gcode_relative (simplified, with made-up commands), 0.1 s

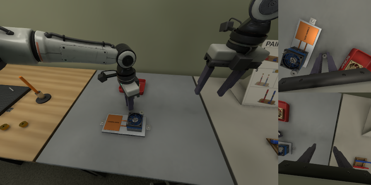R 409 -291 148, 0 0 -100, -18 -98 0, 74. L 466 17 14, 0 0 -100, 93 37 0, 19. Base. Head -4 46. Camera 150 -6 429, 69 -5 -72, -7 -100 0

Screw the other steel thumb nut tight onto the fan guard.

T2 G91 G1 X0.0 Y0.0 Z1.5 A0.0 B0.0 C1.3 S0.5
